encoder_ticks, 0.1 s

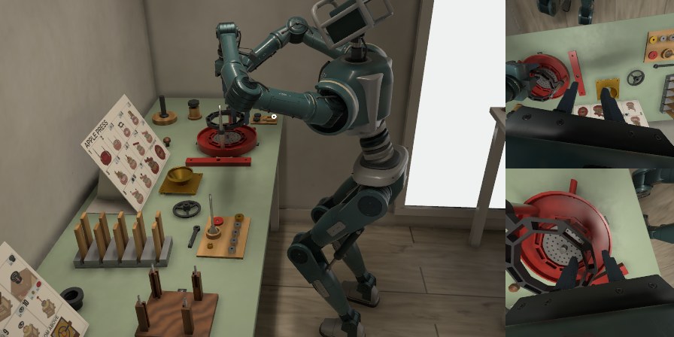R joints 113 2 -122 79 -59 67 152, 478 25 121, 1 0 -100, -100 -4 -1, 44. L joints 122 51 -91 103 -64 108 -123, 399 231 330, 0 0 -100, 0 100 0, 42. Torso joints 327. Base. Camera -407 1638 973, 40 -77 -51, -90 -44 -4
3337,2066,666,2946,1375,2813,3783,44,3441,2625,1015,3223,1323,3281,646,42,327,0,0,2048

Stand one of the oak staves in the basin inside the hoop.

3337,2066,666,2946,1374,2813,3783,44,3441,2625,1015,3223,1323,3281,646,34,327,0,0,2048
